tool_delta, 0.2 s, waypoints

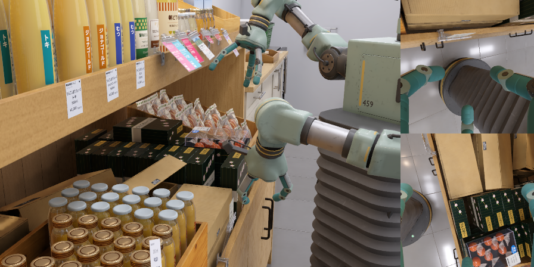R 112 211 1344, -36 90 -25, -55 1 84, 142, tips 0 -82 147, 71 41 147, -71 41 147. L 138 424 997, -4 85 53, -14 -53 84, 66, tips 0 41 147, 35 -20 146, -36 -20 147. Camera 704, 0 28 96, 100 0 0

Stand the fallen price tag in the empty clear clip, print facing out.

done
